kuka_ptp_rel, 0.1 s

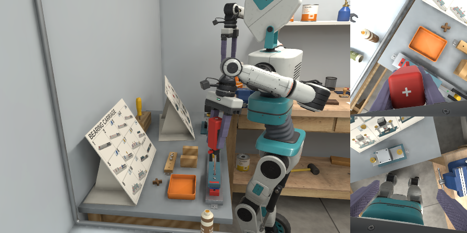R joints 140 20 -92 97 -41 98 -99, 302 -37 387, 0 0 -100, 0 -100 0, 128. L joints 92 145 -70 115 -89 100 -145, 65 634 209, 9 18 -98, 91 -42 1, 42. Torso joints 385. Base. Camera -289 1433 623, 51 -79 -34, -84 -54 -2

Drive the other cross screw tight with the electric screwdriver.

L: PTP_REL {A1 -0.45, A2 -0.30, A3 0.94, A4 -0.43, A5 0.50, A6 0.52, A7 -0.01}
L: GRIP(31.9)
